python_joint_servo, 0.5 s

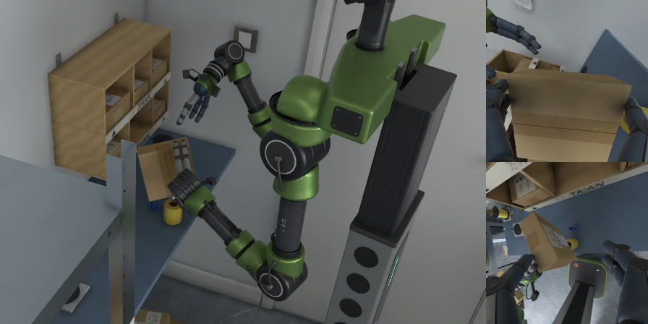R joints 3 24 117 72 -109 121, 552 -88 321, 21 40 -89, 15 -91 -38, 107, tips 0 -63 145, 12 61 147, -12 61 147. L joints -8 -10 124 35 -86 -32, 496 3 209, 60 -79 -13, -25 -3 -97, 126, tips 0 89 136, 12 -87 139, -12 -87 138. Torso joints 640. Base. Camera -300 1294 1320, 35 -74 -57, -86 -49 11
right.servo_j([0.051, 0.414, 2.038, 1.251, -1.901, 2.117])
right.gripper.move(0.107)
right.move_thumb(0.000, -0.063, 0.145)
right.move_index(0.012, 0.061, 0.147)
right.move_middle(-0.012, 0.061, 0.147)
left.servo_j([-0.132, -0.180, 2.156, 0.618, -1.505, -0.565])
left.gripper.move(0.126)
left.move_thumb(0.000, 0.089, 0.136)
left.move_index(0.012, -0.087, 0.139)
left.move_middle(-0.012, -0.087, 0.138)
torso.move(0.640)
base.move(0.000, 0.000, 0.000)

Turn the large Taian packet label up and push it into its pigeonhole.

right.servo_j([0.051, 0.413, 2.039, 1.251, -1.902, 2.116])
right.move_index(0.012, 0.062, 0.146)
right.move_middle(-0.012, 0.062, 0.146)
left.servo_j([-0.138, -0.020, 2.062, 0.549, -1.680, -0.954])
left.move_thumb(0.000, 0.057, 0.148)
left.move_index(0.012, -0.059, 0.148)
left.move_middle(-0.012, -0.063, 0.148)
